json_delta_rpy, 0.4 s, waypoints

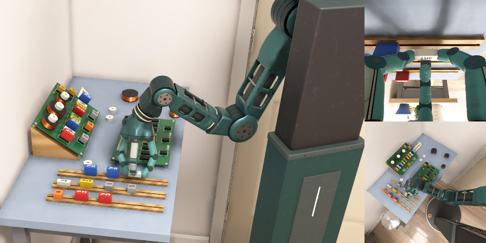R 69 434 41, -38 18 -91, -78 -60 21, 25, tips 0 -26 152, 25 14 152, -7 4 146. Base. Camera -1089 795 949, 79 -33 -52, -35 -93 7

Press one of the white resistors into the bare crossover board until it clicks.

{"arm": {"position": {"x": 1.7, "y": -1.1, "z": 16.7}, "grip": 0.06, "thumb": {"thumb_x": 0.0, "thumb_y": 14.8, "thumb_z": -5.8}, "index": {"index_x": -20.0, "index_y": -11.0, "index_z": -9.0}, "middle": {"middle_x": 1.9, "middle_y": -1.4, "middle_z": -0.5}}}
